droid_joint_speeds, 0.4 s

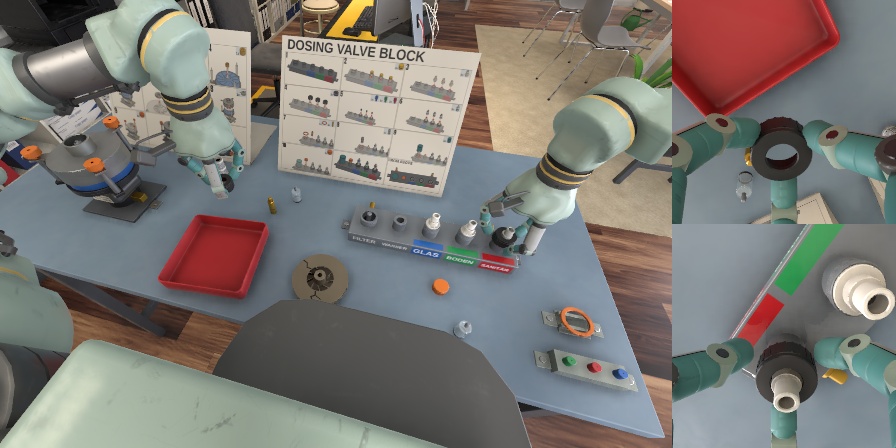R joints 109 43 -113 111 -107 91 -149, 465 -216 68, 0 0 -100, 100 10 0, 44, tips 0 -30 146, 26 15 146, -26 15 146. L joints 96 61 -80 122 -133 132 106, 409 320 134, 5 10 -99, -7 99 9, 32, tips 0 22 146, 22 -12 146, -21 -12 146. Torso joints 301. Base. Head 14 52. Camera 98 19 489, 59 15 -79, 25 -97 0

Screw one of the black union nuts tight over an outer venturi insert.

[0.00, -0.01, 0.01, -0.03, 0.00, 0.01, 0.06, 0.74, 0.000, 0.009, 0.000, -0.008, -0.005, -0.001, 0.009, -0.005, 0.000, 0.00, 0.00, 0.00, 0.00, 0.00, 0.00, 0.00, 0.88, 0.000, 0.000, 0.000, 0.000, 0.000, 0.000, 0.000, 0.000, 0.000, 0.000, 0.000, 0.000, 0.000, 0.00, 0.00]
